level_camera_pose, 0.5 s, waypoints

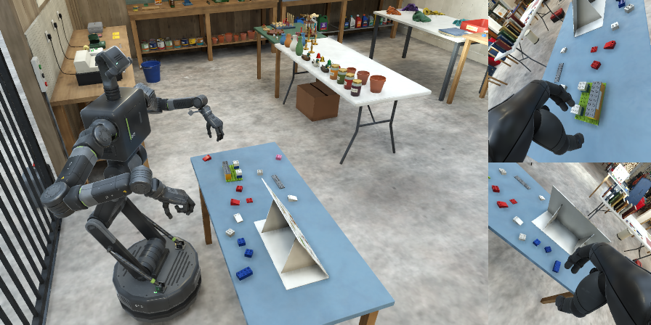R -262 893 1001, 0 100 0, 92 0 40, 48, tips 14 15 124, 24 78 125, 6 78 125, -10 40 66, -22 39 60. L -198 1052 1829, 0 100 0, -80 0 60, 47, tips 15 -15 124, 24 -77 125, 6 -78 125, -10 -40 66, -22 -39 60. Base. Camera 1260, -1 56 83, 100 3 0
R434723500500600500592500540048t500500500i500500500m500500500r500500500l500500500 L451763707500600500420500560047t500500500i500500500m500500500r500500500l500500500 B500500500

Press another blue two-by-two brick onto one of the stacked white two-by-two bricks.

R435723500500600500592500540048i500499500 Li500501500 B587375536
